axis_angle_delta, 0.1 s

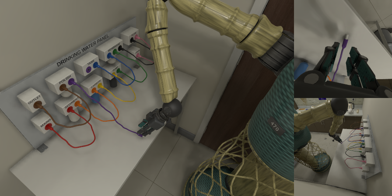R 565 -280 78, 50 -17 -85, 30 95 -1, 30. Base. Camera 683 231 867, -17 -67 -72, -98 20 4

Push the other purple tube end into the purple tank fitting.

position: 0.1 0.1 -0.3; rotation: 0.62 -0.68 -0.39 0.4
base: 0.0 0.0 0.0
